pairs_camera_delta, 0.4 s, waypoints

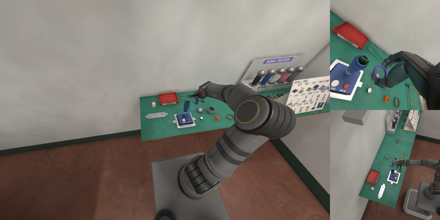R 216 -66 761, 3 64 77, 13 -77 63, 39, tips 13 13 105, 20 64 105, 6 64 105. Base. Camera 1557, 0 -63 -78

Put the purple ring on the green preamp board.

position x=-56 y=-12 z=-2 rotation rx=-0.2 ry=-2.7 rz=-3.5 grip=-14 thumb thumb_x=+0 thumb_y=+7 thumb_z=-1 index index_x=-1 index_y=-3 index_z=+0 middle middle_x=+0 middle_y=-4 middle_z=-1 | base forward=+0 left=+0 turn_left=+0.0
